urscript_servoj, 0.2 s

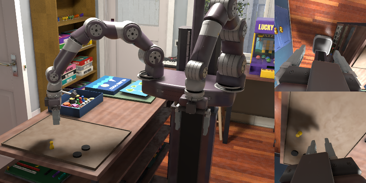R joints 49 44 27 73 -1 36 10, 366 -539 104, 0 -1 -100, -84 -53 1, 30. L joints -14 13 29 103 0 35 14, 401 104 213, 0 0 -100, 0 -100 0, 94. Torso joints 796. Base. Camera 1451 322 738, -87 -36 -34, -39 92 2
servoj([0.8494, 0.7641, 0.4670, 1.2673, -0.0136, 0.6355, 0.1679]) # right
rq_move(173) # right
servoj([-0.2405, 0.2189, 0.5114, 1.8031, -0.0007, 0.6085, 0.2410]) # left
rq_move(0) # left
set_torso([0.796])
set_base([0.000, 0.000, 0.0000])

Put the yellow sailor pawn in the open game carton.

servoj([0.7389, 0.8778, 0.4093, 1.1454, -0.0142, 0.7050, 0.3916]) # right
servoj([-0.2405, 0.2193, 0.5111, 1.8027, 0.0003, 0.6094, 0.2402]) # left
set_base([0.000, 0.000, 0.0003])
